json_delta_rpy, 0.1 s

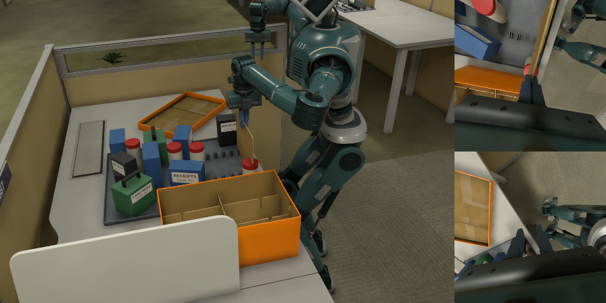R 274 -267 319, 1 0 -100, -100 0 -1, 26. L 327 286 277, 1 -1 -100, -96 -26 0, 2. Base. Camera 294 1526 949, 6 -84 -53, -100 -5 -4

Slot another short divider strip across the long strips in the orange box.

{"left": {"position": {"x": -7.2, "y": 25.6, "z": 0.5}, "grip": 0.00}}
